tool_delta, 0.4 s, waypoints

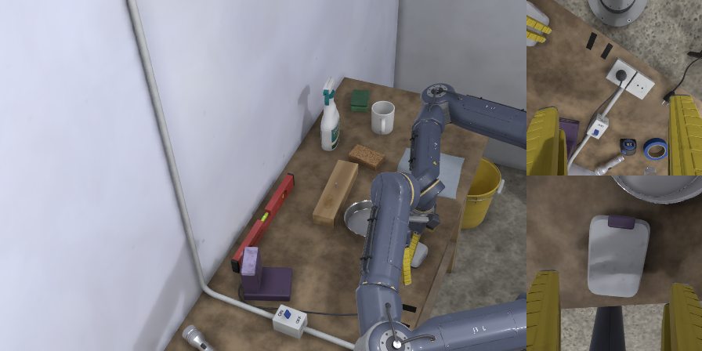R 312 1533 1243, -2 100 2, 60 0 80, 110. L 191 1281 989, 0 100 0, 21 0 -98, 110. Camera 2478, -6 70 71, 100 9 0

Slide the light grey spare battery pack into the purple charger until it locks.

R499500553500500500501 L500500500
